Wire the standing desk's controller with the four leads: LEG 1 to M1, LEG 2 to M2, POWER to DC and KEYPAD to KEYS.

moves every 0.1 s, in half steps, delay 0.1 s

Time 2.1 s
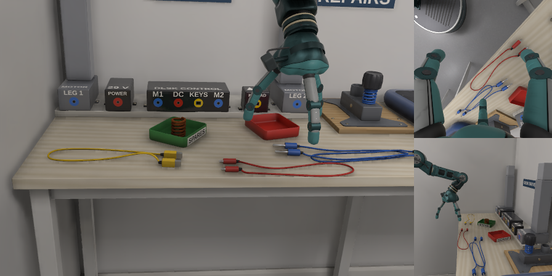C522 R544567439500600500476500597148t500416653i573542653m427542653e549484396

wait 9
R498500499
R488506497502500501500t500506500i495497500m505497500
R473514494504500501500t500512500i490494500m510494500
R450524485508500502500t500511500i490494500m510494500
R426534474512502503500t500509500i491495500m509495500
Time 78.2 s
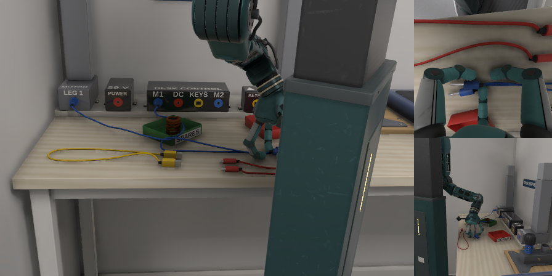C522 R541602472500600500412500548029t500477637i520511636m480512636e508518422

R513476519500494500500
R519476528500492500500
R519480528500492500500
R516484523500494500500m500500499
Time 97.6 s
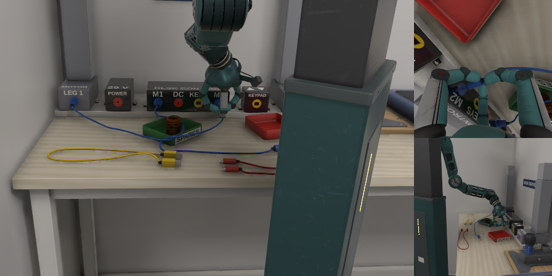C522 R514594524500598520417511445011t500486637i510506633m487508637e507516442

R499496510t500511493i491495495m515491489
Rm514492489
Rt500510493i492495495
Rm514492489
R499500502500500500500i492496496m513492490
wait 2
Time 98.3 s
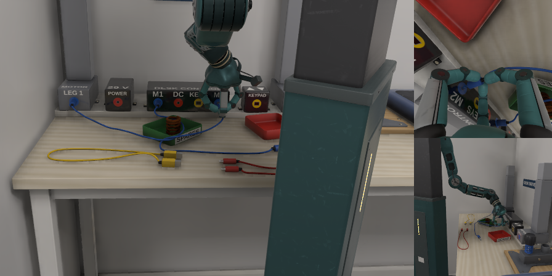C522 R514594524500598520417511445011t500485637i510506633m487508638e507516442

hold
R500500500
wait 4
Rt500508494i494497497m511493491
Rt500502497i501500500m505497495
Rt500496499i506504503m498501498
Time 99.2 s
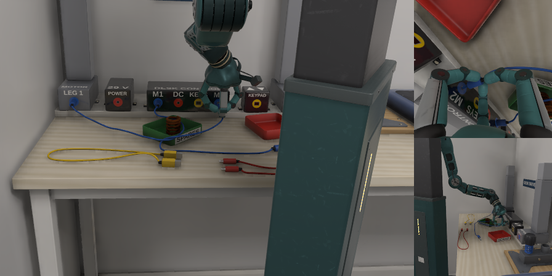C522 R514594524500598520417511445012t500485637i510506633m487508638e507516442

Rt500495499i508505503m496503499
Rt500495499i509505504m495503499
Rt500497500i508505504
Ri507504504m499501500
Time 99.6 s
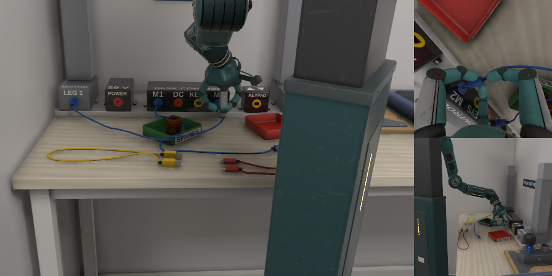C522 R514594524500598520417511445023t500479636i516509635m482510636e507516442

Ri506504503
Ri506503503
Ri505503503
hold
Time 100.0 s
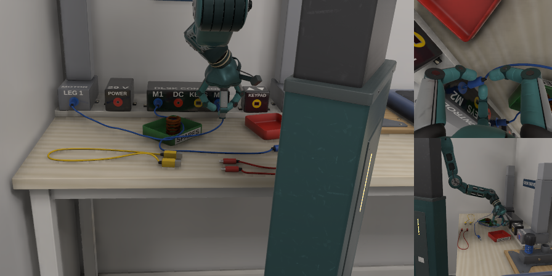C522 R514594524500598520417511445027t500479636i519511636m482511636e507516442

Ri503502503
hold
hold
Ri501501502
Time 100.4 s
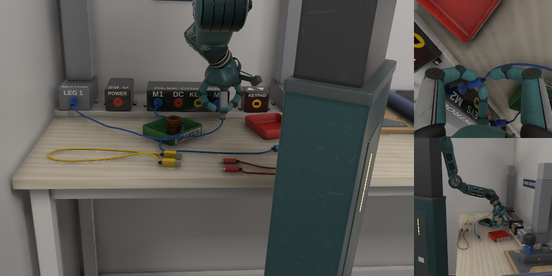C522 R514594524500598520417511445027t500479636i520512637m482510636e507516442

R499500502504500501500
R500502508512502501500i501500501
R499502510516502503500
R498502508516502503500i499500500
R497502503514502502500
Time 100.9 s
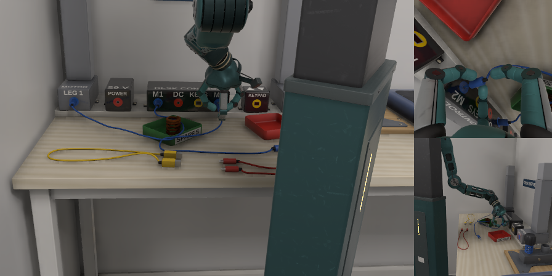C522 R513594526499596528416514447028t500479636i521512638m482510636e507517439

Ri498499499
Ri498499499
Ri497498498
Rt500505500i494496498m504498500
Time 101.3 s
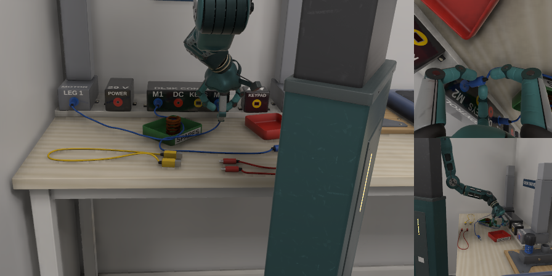C522 R513594526498595532416516448027t500479636i520512638m482510636e507517438

hold
Rm504498500
Rt500500499i497498498m501499499
Rt500503498i493496496m505497497
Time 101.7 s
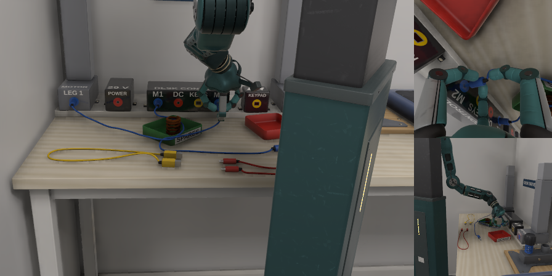C522 R513594526498595532416516448021t500482637i518510638m485509637e507517438

Rt500506496i489494493m509495494
Rt500508495i488493491m510494493
Rt500506496i490494493m508495494
Rt500507496i490494493m509495494
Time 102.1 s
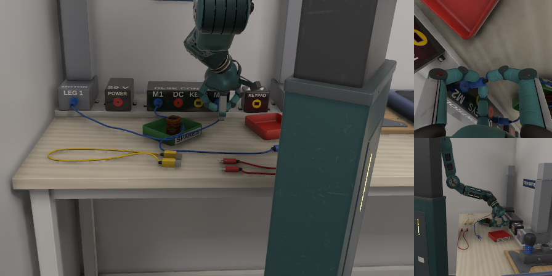C522 R513594526498595532416516448016t500484635i515509635m487508635e507517438

hold
hold
R502498501496498499500
R502496501492496500500
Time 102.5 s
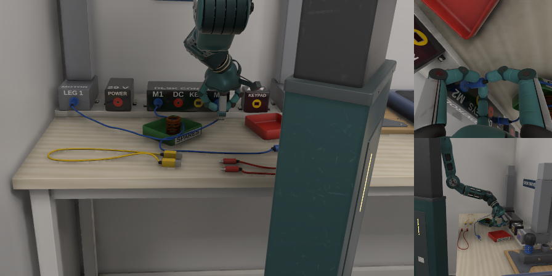C522 R513594526498595531416516448016t500484635i514508635m487508635e507517438

R502496501490496499500t500505497i492495495m508496495
R500496500488496499500t500503499i495497498m505497498
R500494500490498499500t500502499i496498498m504498498
R502494499492498500500t500503499
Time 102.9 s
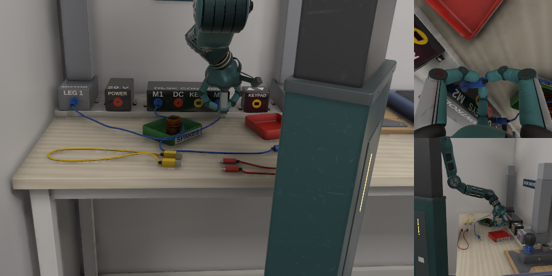C522 R513593525498597524418512445017t500483636i515509636m486508636e507517441

Rt500505498i493496496m506497496
Rt500505497i492495495m507496495
Rt500506497i491495494m508495495
Rt500505497i492495495m507496495
R499498502t500507496i489494493m510494493
R501500504t500513491i482490486m518490486
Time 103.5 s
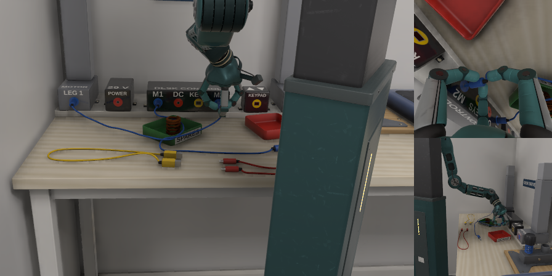C522 R514593525498598522418511444016t500484636i515508636m486508636e507516441

R499500510t500519485i475486476m524486476
R500498515t500519486m524486477
R499498518i477487479
R500496523m524486479
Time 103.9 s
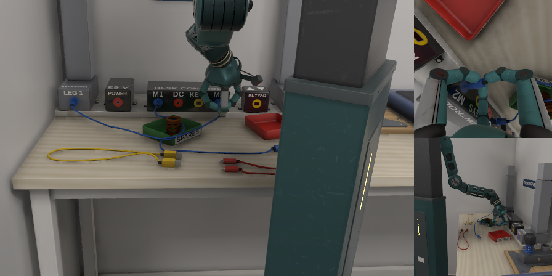C522 R514594525499598521418511444011t500486634i511506634m487507634e507516443

R498494527
R497492530
R498492535
R496492541
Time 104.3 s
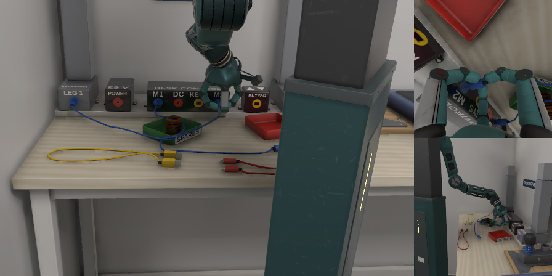C522 R514594526499598521418511444011t500486634i511506634m488507634e507516443

R497490545
R496490549
R500504508498500499500
hold
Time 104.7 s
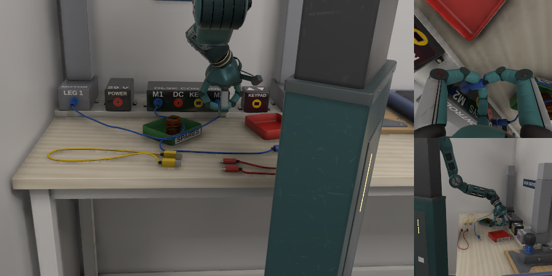C522 R514594526499598521418511444011t500486634i511506634m488507634e507516443

hold
R499502510
hold
hold
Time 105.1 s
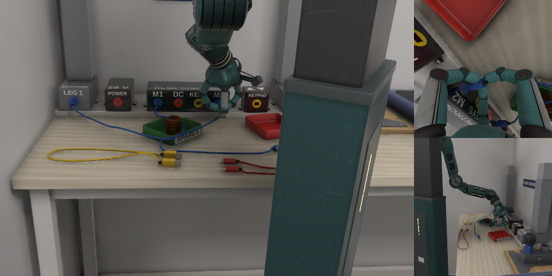C522 R514594526499598521418511444011t500486634i511506634m488507633e507516443

hold
R499504510502502501500
R497504510508504502500
R497504510510506503500
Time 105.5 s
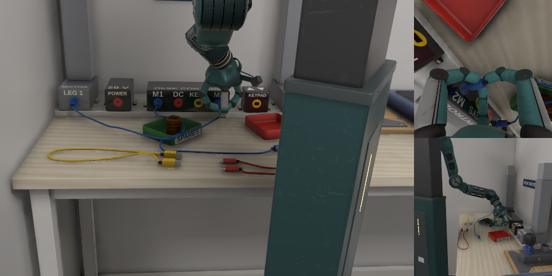C522 R514595526499597523417512445011t500486634i511506634m488507633e507516442

R497506510508506502500
R496506513
R498504514
R499502516
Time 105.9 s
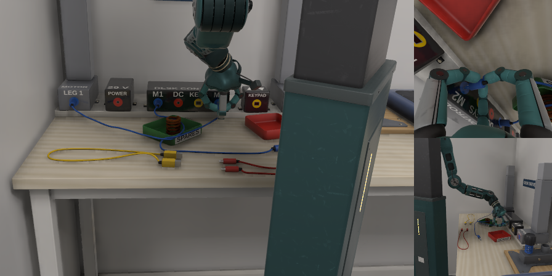C522 R513595527499596528416514448011t500486634i510506634m488507633e507516442

R500504513498500499500
hold
hold
hold
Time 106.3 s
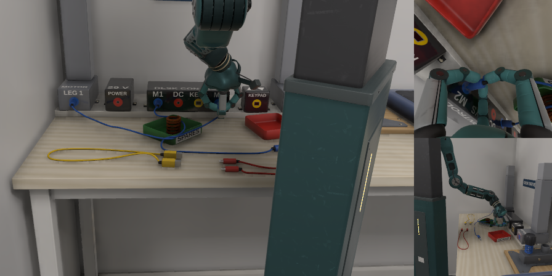C522 R513595528499596528416514448011t500486634i510506634m488507633e507516443

hold
hold
R499502512502496501500t500519487i479488479m524486479
R497502516506492502500
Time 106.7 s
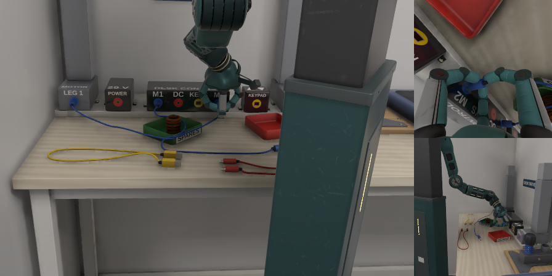C522 R513595528499596528416515448010t500486634i510506634m488507633e507516442

R498502520508492502500
R497502524508490500500
R496500528508492500500
R497498532506494502500
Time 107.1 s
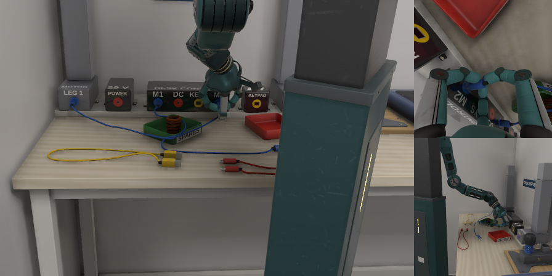C522 R513595528497594534419518444010t500486633i510506633m488507633e507517440

R496498536
R495498538
R496496543
R495496546
